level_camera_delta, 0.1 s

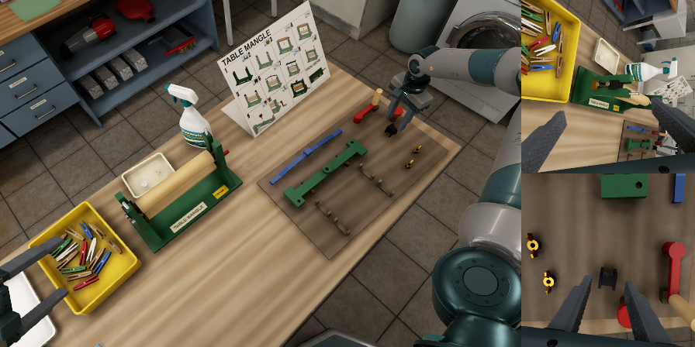R 422 915 704, 0 100 0, -49 0 87, 49. L -455 694 166, 25 62 74, 20 -79 59, 128. Base. Camera 994, -3 87 49, 100 4 0

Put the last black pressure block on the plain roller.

R502500501500500500500 L500500500 B500500500
